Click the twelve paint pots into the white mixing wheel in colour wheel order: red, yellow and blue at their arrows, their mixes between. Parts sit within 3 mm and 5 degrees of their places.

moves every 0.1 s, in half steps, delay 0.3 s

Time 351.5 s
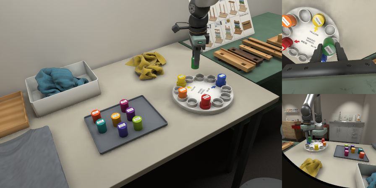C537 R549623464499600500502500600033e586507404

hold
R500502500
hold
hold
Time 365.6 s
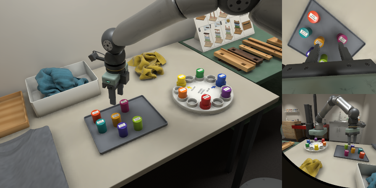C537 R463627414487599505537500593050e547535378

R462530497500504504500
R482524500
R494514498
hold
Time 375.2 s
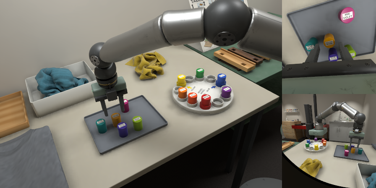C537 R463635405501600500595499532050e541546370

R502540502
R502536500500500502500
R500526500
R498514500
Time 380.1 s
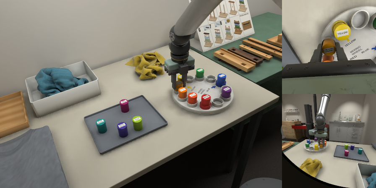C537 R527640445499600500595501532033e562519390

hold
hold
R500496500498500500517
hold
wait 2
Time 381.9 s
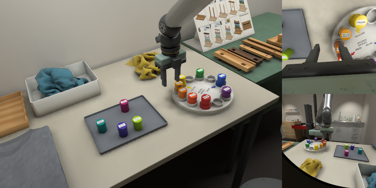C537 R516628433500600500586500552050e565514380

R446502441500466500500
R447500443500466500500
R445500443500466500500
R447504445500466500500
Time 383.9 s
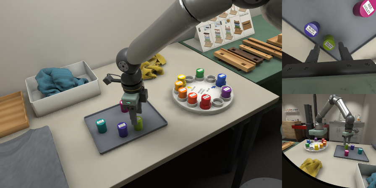C537 R484640398500600500525500597050e552527371

hold
hold
R500500500500500502460
R500500500500500502460
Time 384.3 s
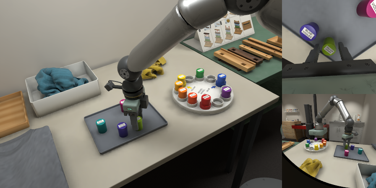C537 R484645398500600500525500597050e549531371

R500500500500500500464
hold
R500496500
R500480500
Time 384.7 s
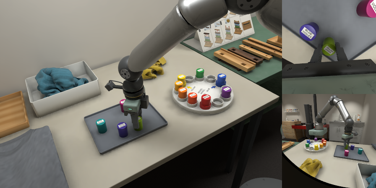C537 R484645398500600500525500597033e550530371

R500460500
R502436502
R508418510
R529418531500496500500
R547434555500492500500
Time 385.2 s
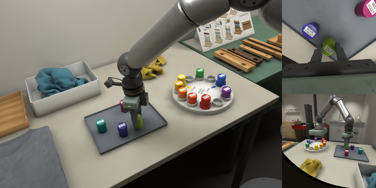C537 R484641398500600500525500597033e551528371

R562460574500492498500
R570484580500492498500
R572496582500492500500
R572498584500492500500
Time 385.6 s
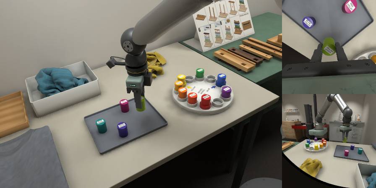C537 R490624405499600500522500598033e560518373

R572500584500492500500
R572502584500492500500
R572500584502492498500
R572500584502492498500
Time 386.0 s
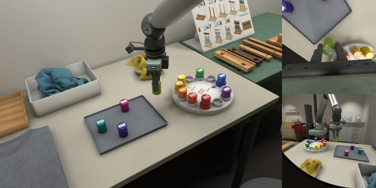C537 R505622423500600500516500599033e568512382

R572500582500492500500
R572500582500492500500
R568502578500494500500e517502536
R562508572500494500500
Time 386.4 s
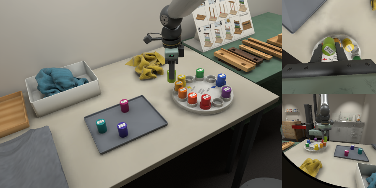C537 R521622442500600500509500600033e574510391

R550516559500494500500
R535522543
R521520523502498500500
R508516510
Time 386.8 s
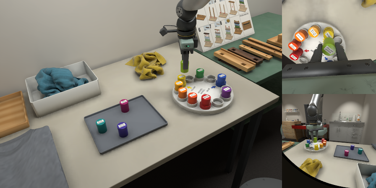C537 R536623459500600500504500600033e578510400

R502510502
hold
hold
hold
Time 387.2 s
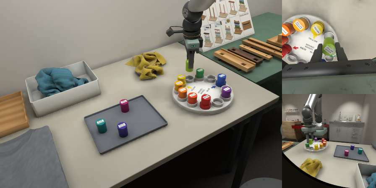C537 R542627465499600500502500600033e579512405

R500522498
R500546498
R500550500
R500540500
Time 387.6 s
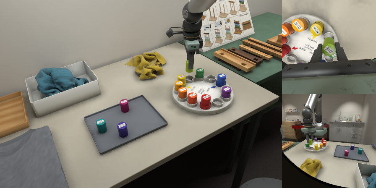C537 R542628465499600501502499600033e579512405

R500532500
R500532500
R500528498
R500526498
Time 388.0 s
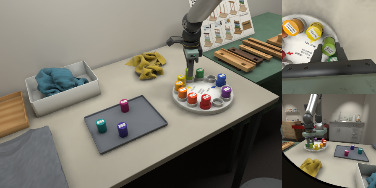C537 R542638465500600501502499600033e575516408

R500526498
R500524498
R500510498
R500498498
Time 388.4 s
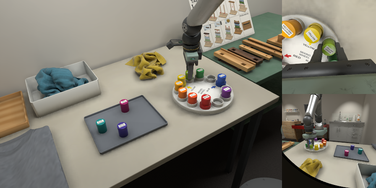C537 R542641465499600500502500600033e574518410

R500494498
hold
hold
R500494498500500498517
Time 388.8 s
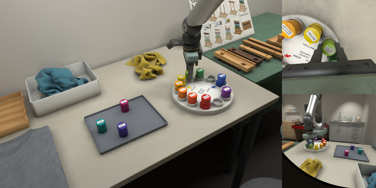C537 R542641465499600500502500600033e574518410

hold
R500494498500500500500
hold
R500490500
R500474500
R490456494
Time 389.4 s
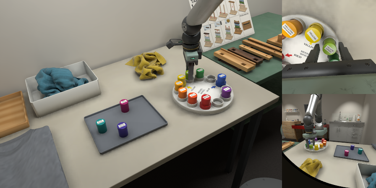C537 R542640465500600500502500600050e574518409

R471446481
R449454461500502500500
R429472448500504500500
R418488440500504498500
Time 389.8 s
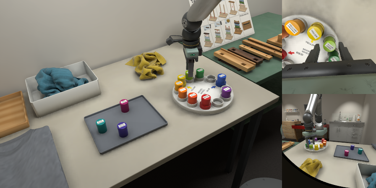C537 R541634464500600500502500600050e576515407

R414496438500504500500
R414500438498504500500
R414502438498506500500
R414502436500506500500
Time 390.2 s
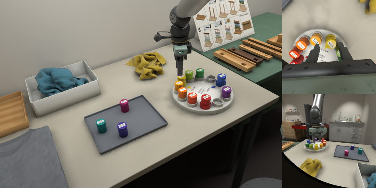C537 R527627454500600501505499600050e572513398

R416500436
R416500438500504500500
R416500438
R414500438500504502500
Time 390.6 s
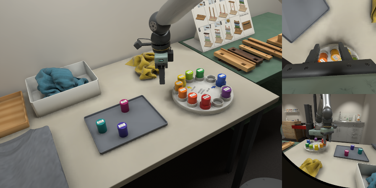C537 R508627440500600500509500600050e564518391

R416500438500506502500
R416502438500506500500
R414502436500504500500
R414500438500504500500
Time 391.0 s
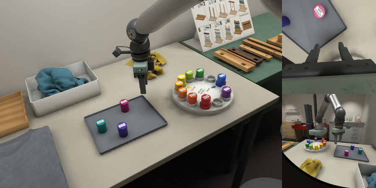C537 R489627426500600500511500599050e556524385

R416500438500504502500
R418506440500504502500
R423512444500504500500
R435520452
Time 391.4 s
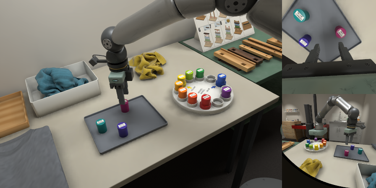C537 R470627413501600500515500599050e547535379

R453528465498502502500
R473528481498502502500
R488524492
R496514496
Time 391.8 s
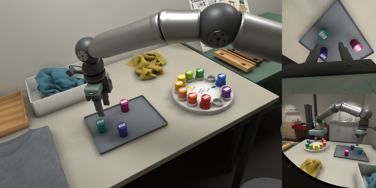C537 R454630401501600500518500598050e539553377

R498506500
hold
hold
hold
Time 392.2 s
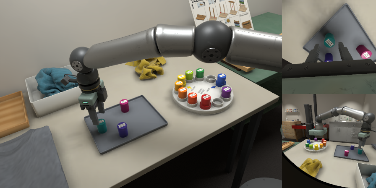C537 R450635398501600499519501598050e536560377

R500516502
R500532504502502500500
R500540502
R502538500
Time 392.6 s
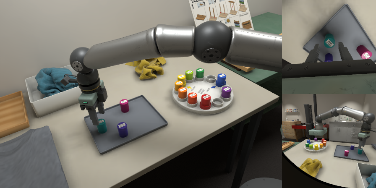C537 R450635398500600499519501598050e536561377

R500528500
R500516500
hold
hold
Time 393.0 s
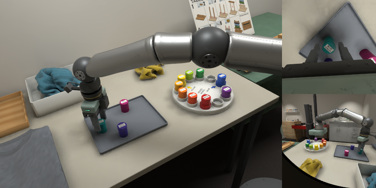C537 R450643398500600500520500598050e536564377

R500500500500500502460
R500500500500500502460
R500500500500500500466
hold
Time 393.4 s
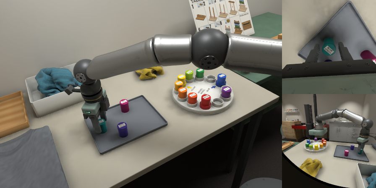C537 R450645398500600500520500598048e535565377

R500496500
R500482500
R502462500
R504436502
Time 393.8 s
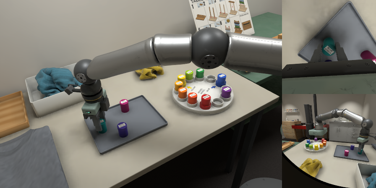C537 R450645398500600500520500598033e536565377

R510418506
R533418519
R559432534e538400491
R579458544
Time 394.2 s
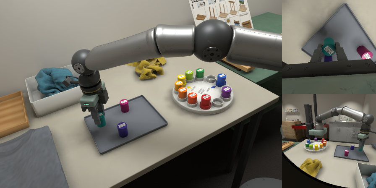C537 R451634398500600500520500598033e537560377

R589482548
R593494552
R595498554
R595500554
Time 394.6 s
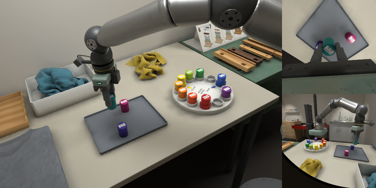C537 R465622406499600500520500598033e544539376

R593500552
R593498552
R593498552
R595500554
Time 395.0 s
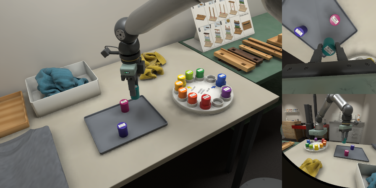C537 R485622418499600500520500598033e555524378

R593500554
R593500554
R593500552
R593500552
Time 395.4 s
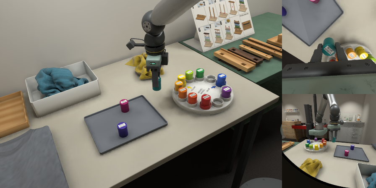C537 R506622429499600500520500598033e566514383

R593498552
R593498552
R593500552
R595500552
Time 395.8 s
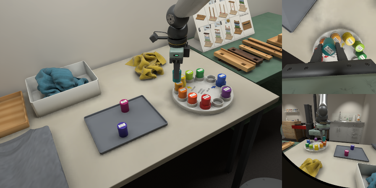C537 R527622441499600500520500598033e575508388

R593500552
R587504550
R579508546
R565514536
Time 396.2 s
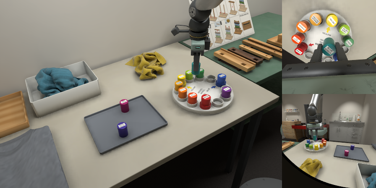C537 R548622452499600500520500598033e584504394

R547520527
R526520515
R510516506
R502510500
